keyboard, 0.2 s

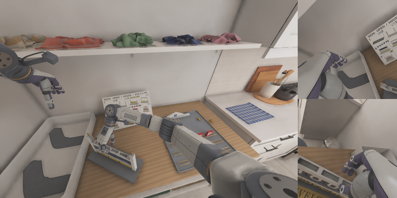R -229 563 314, 0 100 -1, -44 -1 -90, 24, tips 15 28 124, 23 67 125, 6 68 125, -10 40 64, -22 39 58. L -386 234 342, 0 100 0, 37 0 -93, 96, tips 15 12 123, 21 -106 124, 4 -106 125, -13 -107 122, -28 -104 102. Base. Head -22 35. Camera 744, 0 57 82, 100 0 0

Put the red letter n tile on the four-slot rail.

R> d23 r10 w9 i2 e11 l1 x4 index 1 -2 0 middle 0 -1 0
